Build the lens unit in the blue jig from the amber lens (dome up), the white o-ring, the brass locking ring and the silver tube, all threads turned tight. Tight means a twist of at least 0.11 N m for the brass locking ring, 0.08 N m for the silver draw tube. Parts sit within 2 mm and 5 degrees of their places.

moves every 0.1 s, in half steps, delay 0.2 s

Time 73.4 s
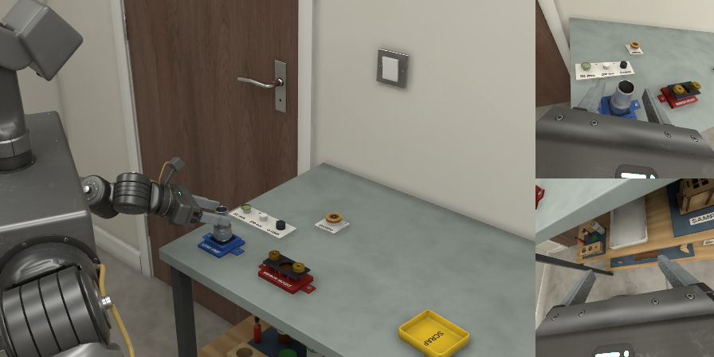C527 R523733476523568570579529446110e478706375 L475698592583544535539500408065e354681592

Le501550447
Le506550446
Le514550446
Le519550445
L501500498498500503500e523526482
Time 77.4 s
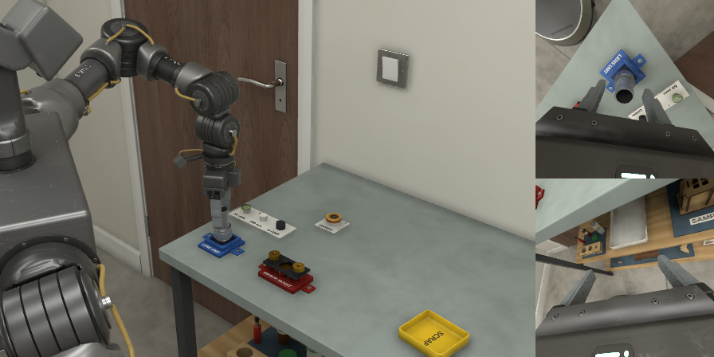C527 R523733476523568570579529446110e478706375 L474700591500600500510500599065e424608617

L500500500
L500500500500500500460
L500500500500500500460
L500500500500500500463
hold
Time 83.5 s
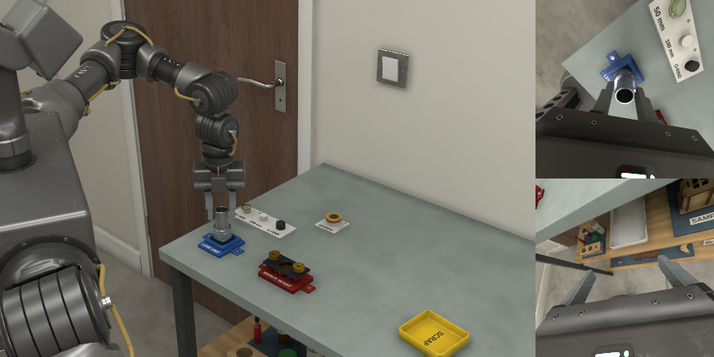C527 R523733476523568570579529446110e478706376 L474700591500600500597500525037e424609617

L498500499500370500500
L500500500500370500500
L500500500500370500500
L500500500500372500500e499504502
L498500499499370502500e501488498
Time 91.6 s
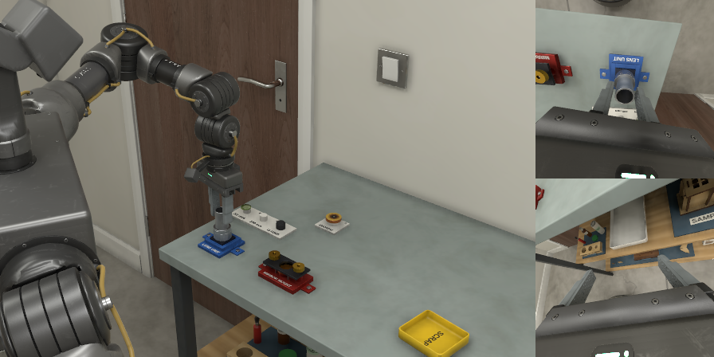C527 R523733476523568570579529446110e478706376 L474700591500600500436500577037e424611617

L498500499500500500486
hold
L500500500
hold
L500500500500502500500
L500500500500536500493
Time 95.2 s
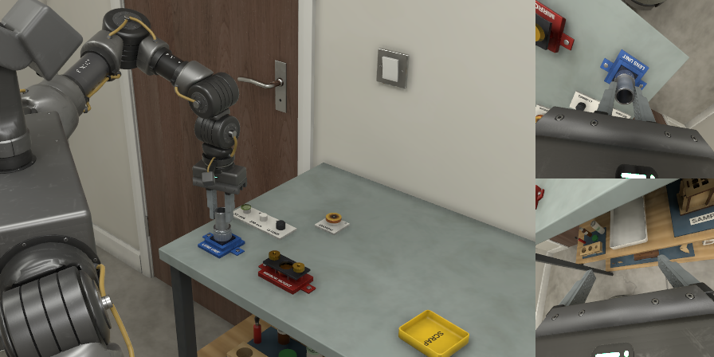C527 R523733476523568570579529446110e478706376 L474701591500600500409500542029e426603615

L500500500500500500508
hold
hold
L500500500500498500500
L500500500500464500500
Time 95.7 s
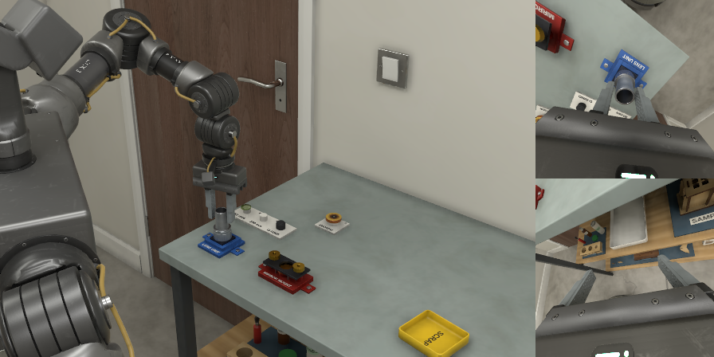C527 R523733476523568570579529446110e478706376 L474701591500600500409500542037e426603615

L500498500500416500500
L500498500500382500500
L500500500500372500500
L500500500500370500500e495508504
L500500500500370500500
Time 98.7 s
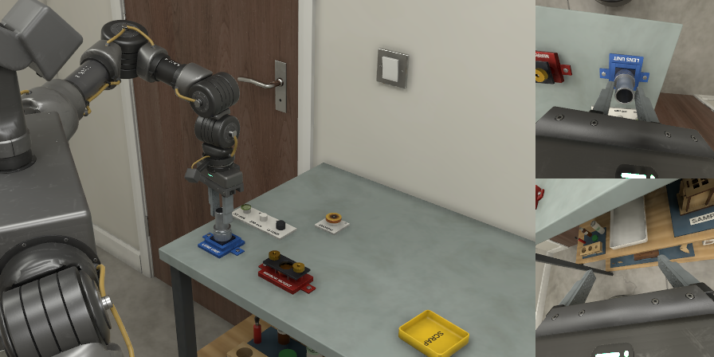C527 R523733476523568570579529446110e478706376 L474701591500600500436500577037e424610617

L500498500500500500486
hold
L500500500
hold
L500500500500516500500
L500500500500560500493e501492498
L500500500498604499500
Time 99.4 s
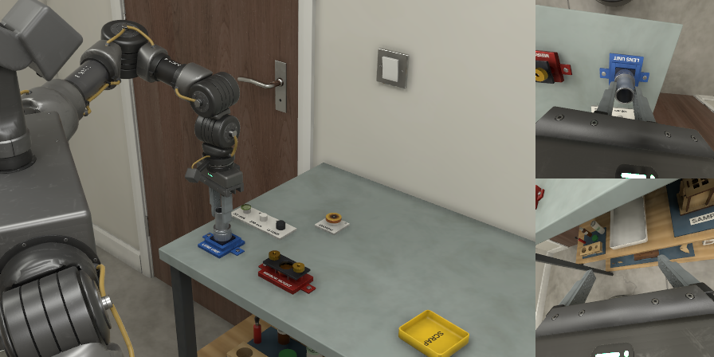C527 R523733476523568570579529446110e478706376 L474700591500600500437500577029e424610617

L500500500500624500500
L500500500500630500500e501490498
L500502500500630500500
L500502500499630502500
L500502500500630500500e506490495
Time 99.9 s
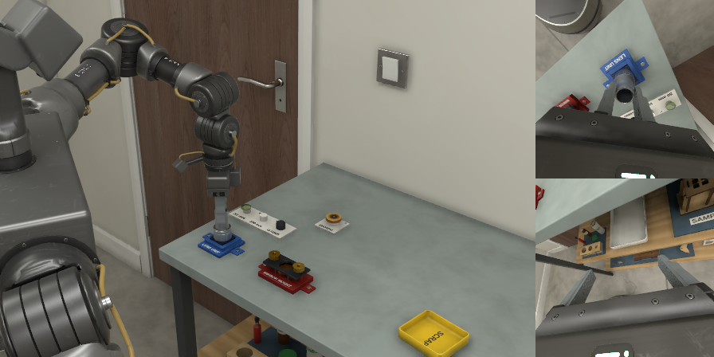C527 R523733476523568570579529446110e478706376 L474700591500600500523500597029e424607617

L500500500500632500500
L500502500500630500500
L500502500500630500500
L500502500500630500500e502490497
L500502500500630500500
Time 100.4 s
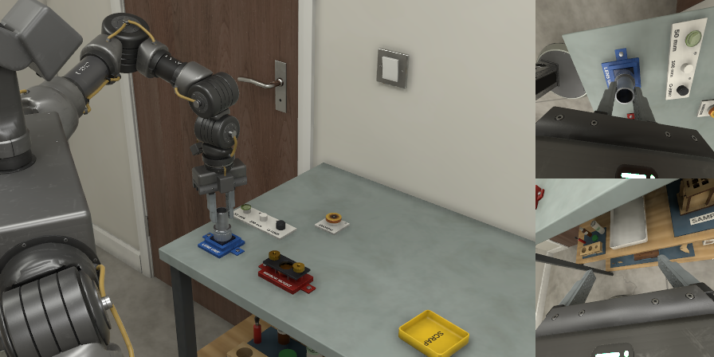C527 R523733476523568570579529446110e478706376 L474700591500600500598500521029e425606616

L500502500502630501500
L500502500502630501500e502506501
L500502500500632500500
L500502500500630500500
L500502500500630500504
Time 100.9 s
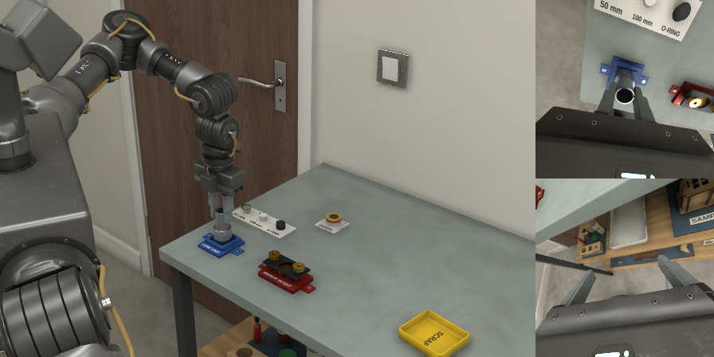C527 R523733476523568570579529446110e478706376 L474701591500600500561500421029e425605616

L500502500500630500500
L500502500500630500500
L500502500500630500500
L500502500500630500500
L500502500500630500500
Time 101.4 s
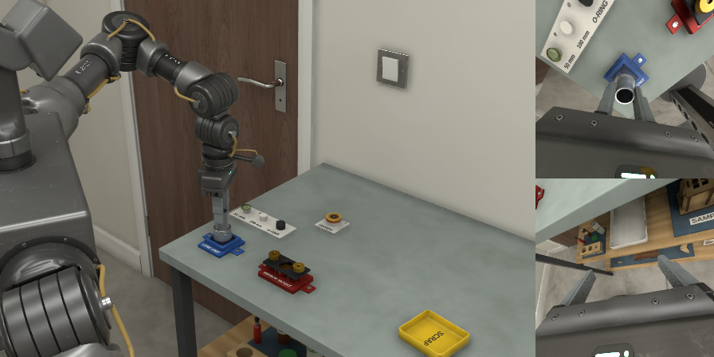C527 R523733476523568570579529446110e478706376 L474701591500600500456500410029e425605616

L500502500500632500500
L500502500500630500500
L500502500500630500500
L500502500500616500500
L500502500498572499500e502492497
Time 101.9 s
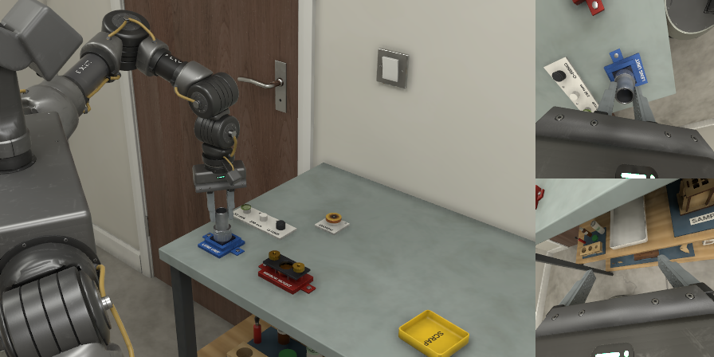C527 R523733476523568570579529446110e478706376 L474701591500600500400500501029e425604616

hold
L500502500500504500500
hold
L500502500500500500510
L500502500500498500508
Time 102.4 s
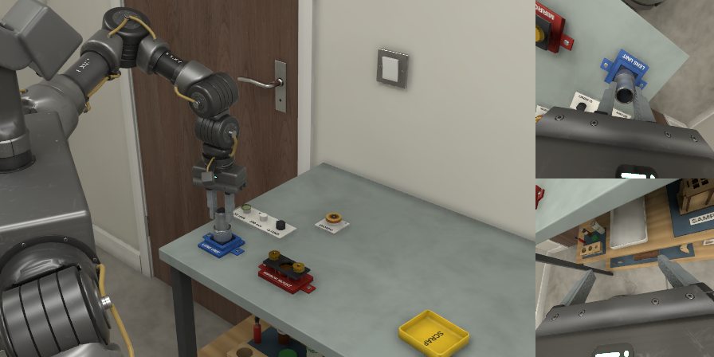C527 R523733476523568570579529446110e478706376 L474701591500600500410500543029e426603615

hold
hold
hold
L498498499500464500500
L500498500500416500500
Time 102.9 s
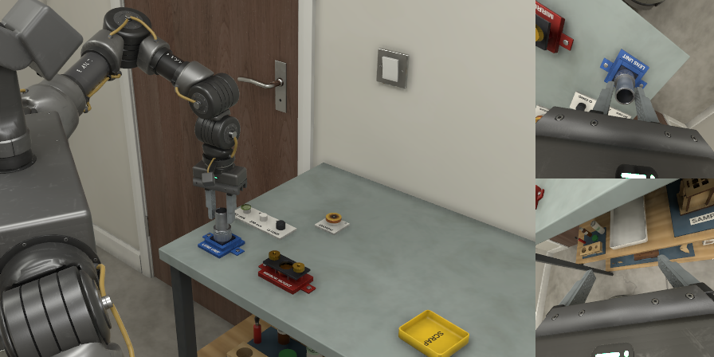C527 R523733476523568570579529446110e478706376 L474701591500600500409500542037e426603615

L500498500500382500500
L500500500500372500500
L500500500500370500500e495508504
L500500500501370498500
L501498498501370498500
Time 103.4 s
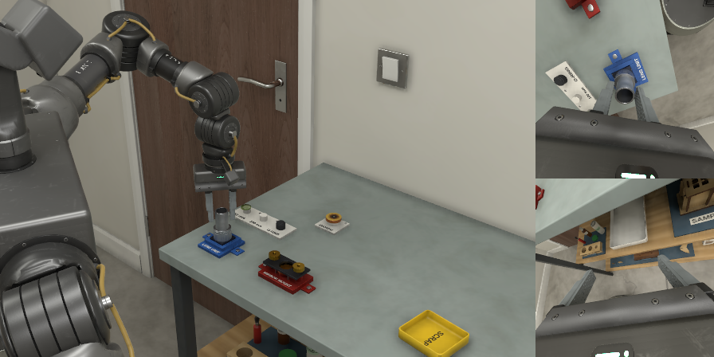C527 R523733476523568570579529446110e478706376 L474701591500600500407499464037e425606616

L500500500500370500500e499506502
L500500500500368500500
L500500500500370500500
L498500499500370500500e499506502
L500500500500370500500
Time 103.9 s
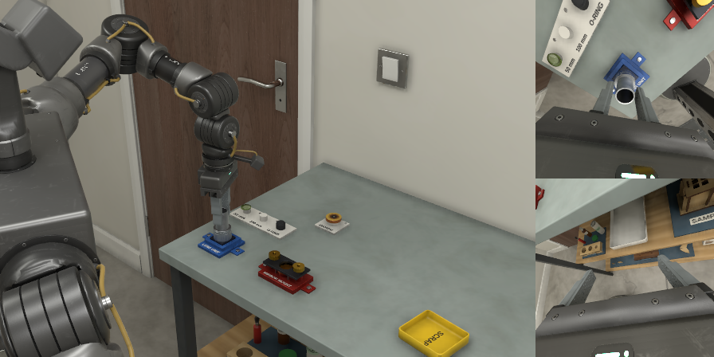C527 R523733476523568570579529446110e478706376 L474701591500600500492500400037e424608617

L500500500500372500500
L500500500500370500500
L500500500500370500500e500504500
L500500500500372500500
L500500500500404500500
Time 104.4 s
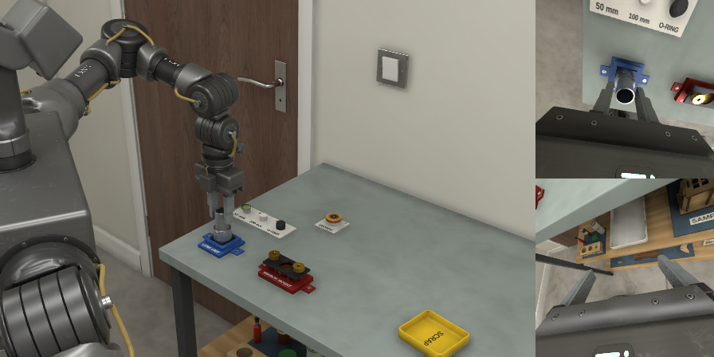C527 R523733476523568570579529446110e478706376 L474701591500600500586500450037e424609617

L500500500500454500500
L500500500
hold
hold
L500498500500500500487
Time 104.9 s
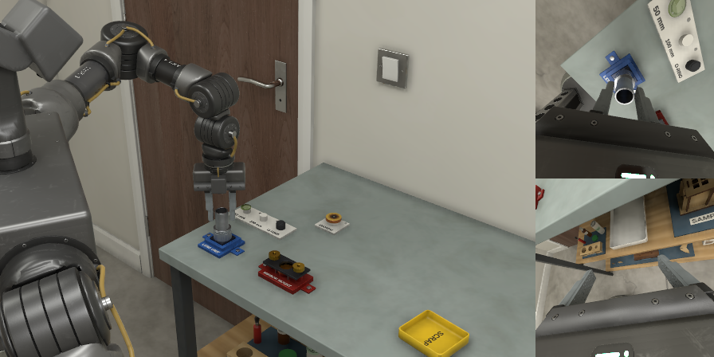C527 R523733476523568570579529446110e478706376 L474701591500600500600500501037e424610617

hold
L500500500
hold
L500500500500514500500
L500500500500552500494
L500500500500588500500e501490498
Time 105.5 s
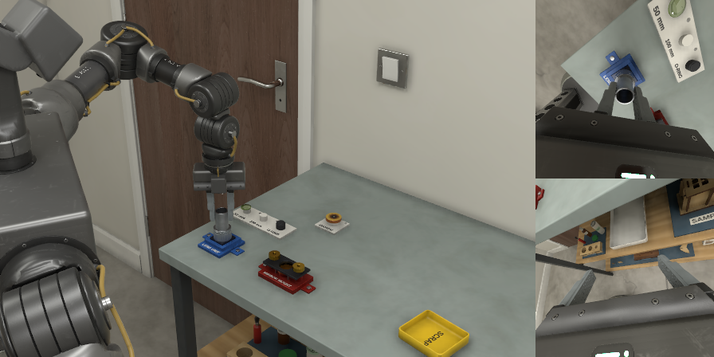C527 R523733476523568570579529446110e478706376 L474701591500600500600500501029e424610617

L500500500500606500500
L500500500500610500500
L500500500500612500500
L500500500500610500500e501492498
L500502500500612500500
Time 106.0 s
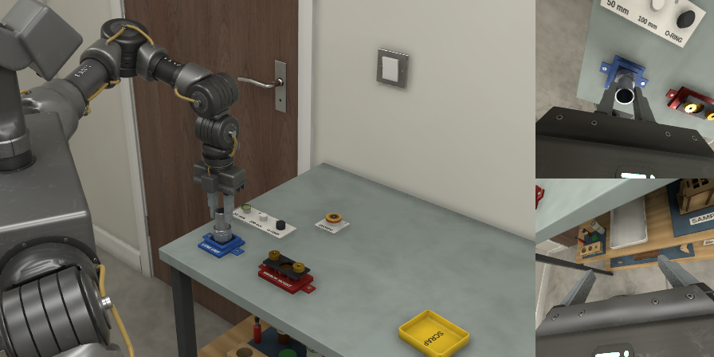C527 R523733476523568570579529446110e478706376 L474701591500600500571500430029e424609617

L500502500500612500500
L500502500500612500500e501492498
L500502500500612500500
L500502500500610500500
L500502500500606500500
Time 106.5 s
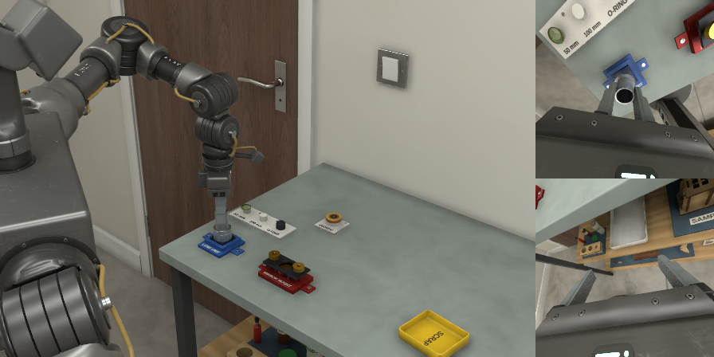C527 R523733476523568570579529446110e478706376 L474701591500600500482500402029e424607616

L500502500500596500500e501492498
L500502500500582500500
L500502500500562500500
L500502500500544500500
L499502502500524500500
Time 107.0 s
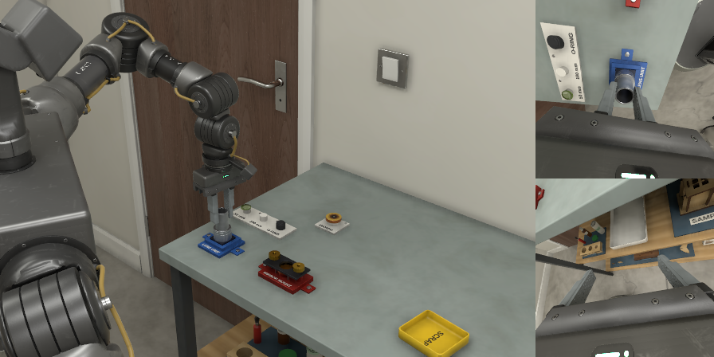C527 R523733476523568570579529446110e478706376 L474701591500600500416500445030e425605616

hold
hold
L500500500500500500513
hold
hold
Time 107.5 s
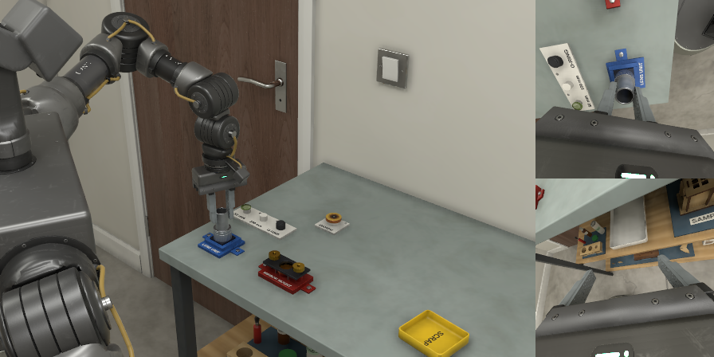C527 R523733476523568570579529446110e478706376 L474701591500600500409500458030e425605616

hold
hold
L500492500500488500500
L500482500500468500500
L500464500502440494500
L498448499505414489500e477474501
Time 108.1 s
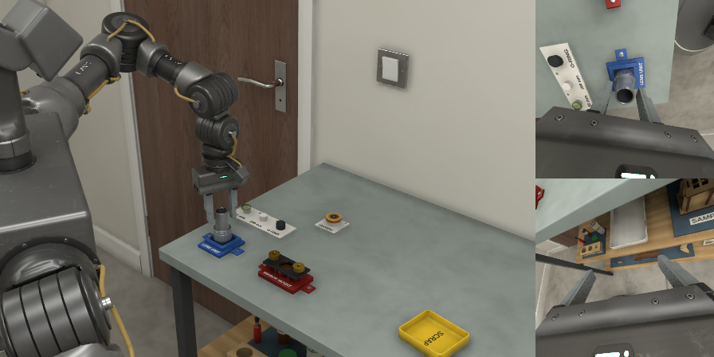C527 R523733476523568570579529446110e478706376 L474700591500600500412500453043e424605616

L497434498508400479500e464464502
L496422495511394471500
L495422494508392461500
L495424494505392455500e469454493
L493436495499394450500e478448487
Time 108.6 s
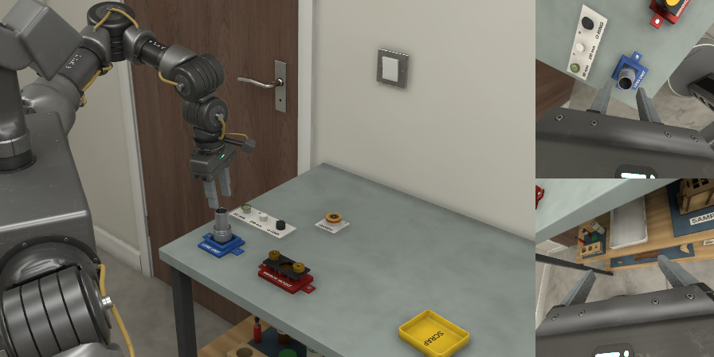C527 R523733476523568570579529446110e478706376 L473685591514598510471514405043e416597617

L493446495494396447500e491446481
L496466495491422457500e502452480
L501484496494456474500e510444473
L502494497496478488500e513410450
L500494503497486493500e509414450
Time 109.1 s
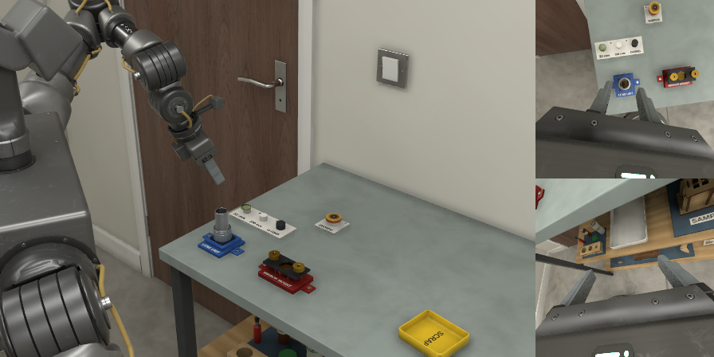C527 R523733476523568570579529446110e478706376 L472672589537588529553505415043e413584612

L499492504499490494500
hold
hold
hold
hold
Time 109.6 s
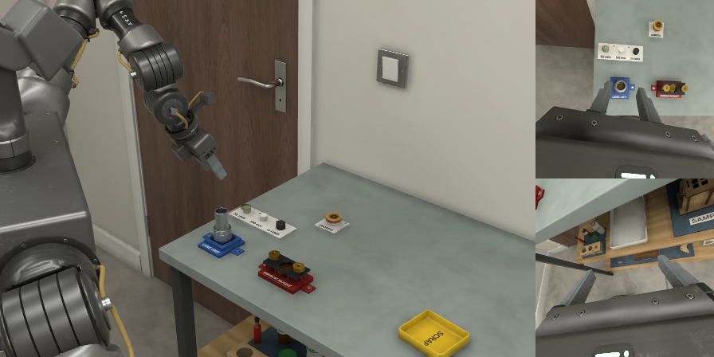C527 R523733476523567570579529446110e478706376 L472670590539587531561501421043e415573606

hold
hold
hold
hold
hold
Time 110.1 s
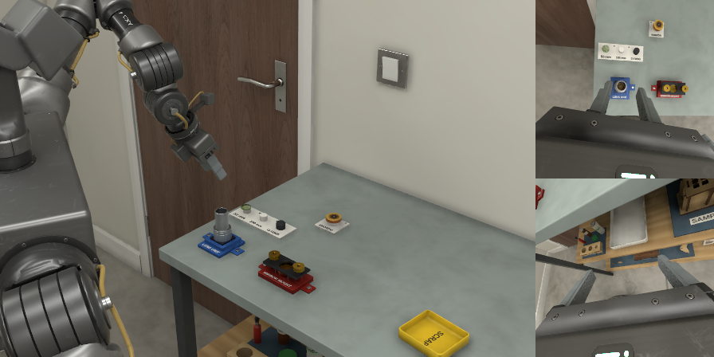C527 R523733476523568570579529446110e478706376 L472671590539587531561501420043e415573606

hold
hold
hold
hold
hold
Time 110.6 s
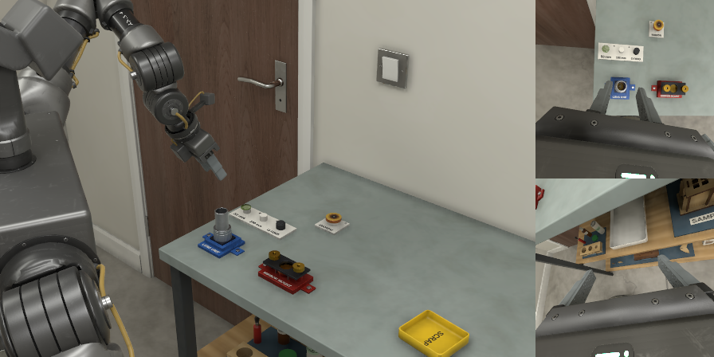C527 R523733476523568570579529446110e478706376 L472671590539587531561501420043e415573606

hold
hold
hold
hold
hold
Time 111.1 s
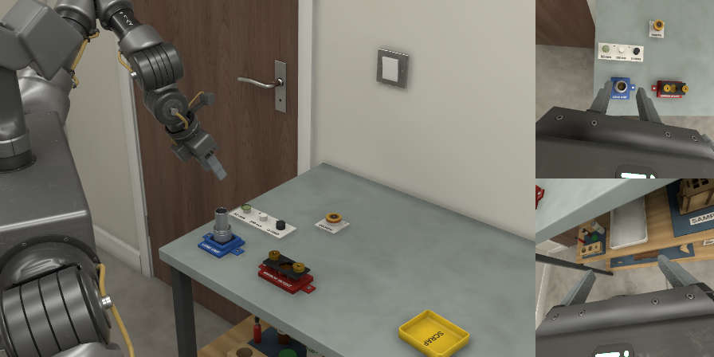C527 R523733476523568570579529446110e478706376 L472671590539587531561501420043e415573606

done
